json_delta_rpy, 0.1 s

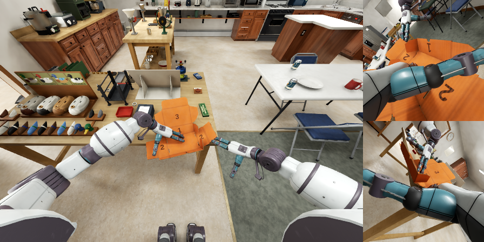R 472 -301 824, 42 2 -91, 50 83 25, 119, tips 154 11 55, 33 174 123, 6 172 141. L 566 104 804, 17 2 -99, 5 100 3, 119, tips 154 -11 55, 37 -174 124, 3 -173 140. Base. Head 0 50. Camera 118 -1 1534, 64 0 -77, 0 -100 0

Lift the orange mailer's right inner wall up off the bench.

{"right": {"position": {"x": 12.4, "y": 7.2, "z": 11.5}, "rotation": {"roll": -1.3, "pitch": 1.0, "yaw": 3.5}}}
